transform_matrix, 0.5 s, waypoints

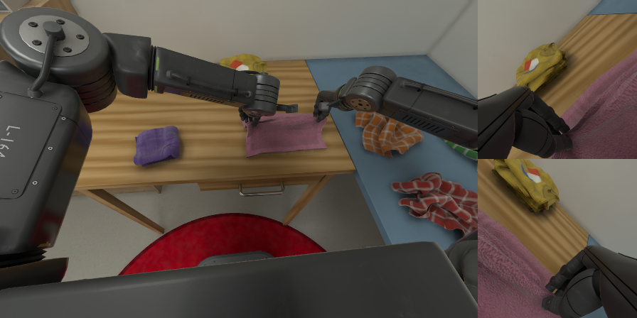R 522 -297 847, 4 0 -100, 100 -1 4, 2, tips 13 26 105, 19 41 105, 3 39 106, -10 38 102, -23 75 92. L 524 -96 847, 4 0 -100, -100 1 -4, 2, tips 13 -27 106, 19 -41 105, 3 -43 106, -11 -38 102, -23 -40 92. Base. Head -6 57. Camera 123 -9 1264, 54 -5 -84, -10 -100 0
right matrix: 0.010 0.999 0.035 0.522 1.000 -0.010 0.004 -0.297 0.005 0.035 -0.999 0.847; gripper: 0.002; thumb: 0.013 0.026 0.105; index: 0.019 0.041 0.105; middle: 0.003 0.039 0.106; ring: -0.010 0.038 0.102; little: -0.023 0.075 0.092
left matrix: -0.009 -0.999 0.036 0.524 -1.000 0.009 0.001 -0.096 -0.001 -0.036 -0.999 0.847; gripper: 0.002; thumb: 0.013 -0.027 0.106; index: 0.019 -0.041 0.105; middle: 0.003 -0.043 0.106; ring: -0.011 -0.038 0.102; little: -0.023 -0.040 0.092
base: 0.000 0.000 0.000
head: -0.100 1.000

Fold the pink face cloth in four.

right matrix: 0.003 1.000 0.030 0.538 1.000 -0.003 0.004 -0.294 0.004 0.030 -1.000 0.877; gripper: 0.000; thumb: 0.015 0.051 0.095; index: 0.016 0.027 0.098; middle: 0.004 0.031 0.101
left matrix: -0.011 -0.999 0.033 0.539 -1.000 0.011 0.000 -0.093 0.000 -0.033 -0.999 0.877; gripper: 0.000; thumb: 0.016 -0.058 0.093; index: 0.015 -0.027 0.098; middle: 0.004 -0.035 0.102; ring: -0.010 -0.038 0.102
head: -0.100 0.998
